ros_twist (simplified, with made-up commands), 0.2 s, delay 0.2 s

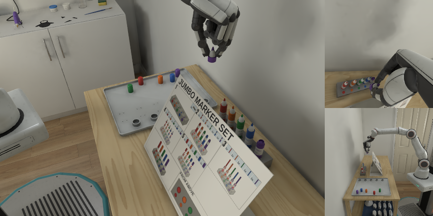R 632 -448 361, 0 0 -100, 58 -81 0, 4, tips 21 47 176, 23 80 178, 9 65 89, -14 61 80, -31 59 72. Base. Camera 130 -900 715, 44 63 -64, 79 -61 -6

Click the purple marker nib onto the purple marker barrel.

twist: {linear: {x: 0.010, y: -0.220, z: -0.107}, angular: {x: -0.02, y: -0.02, z: -0.05}}
gripper: {position: 0.000}
thumb: {thumb_x: 0.000, thumb_y: 0.000, thumb_z: 0.000}
index: {index_x: 0.000, index_y: 0.000, index_z: 0.000}
middle: {middle_x: 0.000, middle_y: 0.000, middle_z: 0.000}
ring: {ring_x: 0.000, ring_y: 0.000, ring_z: 0.000}
little: {little_x: 0.000, little_y: 0.000, little_z: 0.000}
cmd_vel: {linear: {x: 0.000, y: 0.000}, angular: {z: 0.00}}
